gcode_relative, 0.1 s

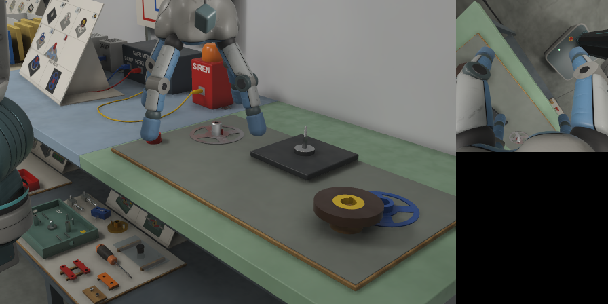R 280 -379 1083, 0 0 -100, 0 100 0, 160, tips 0 -93 158, 93 0 158, 0 93 158, -93 0 158. Base. Camera -255 -826 1308, 74 55 -38, 60 -80 0

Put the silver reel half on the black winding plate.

M100 (base) 5.3 0.0 -0.3
